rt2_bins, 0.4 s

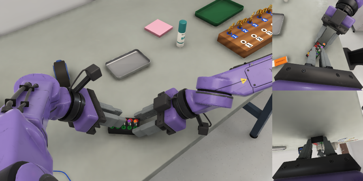R 582 -9 23, 46 62 -64, -80 60 0, 39. L 606 41 60, -11 -70 -71, -99 15 0, 17. Camera 258 190 574, 58 -34 -74, -53 -85 -2

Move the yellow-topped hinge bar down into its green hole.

0 128 128 128 128 128 128 176 145 127 138 128 128 128 210
